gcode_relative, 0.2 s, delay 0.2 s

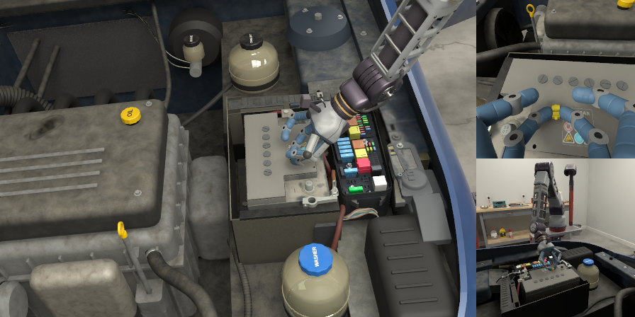R 860 -301 31, 74 6 -67, 8 -100 0, 38, tips 18 -27 131, 18 27 131, -18 12 148, -18 -12 148. Camera 923 535 889, 5 -70 -72, -99 4 -11

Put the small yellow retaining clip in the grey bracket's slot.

G91 G1 X0.0 Y0.0 Z0.0 A0.0 B0.0 C0.0 S38.1
M100 (middle) 0.0 -3.4 -2.1
M100 (ring) 0.0 3.4 -3.0
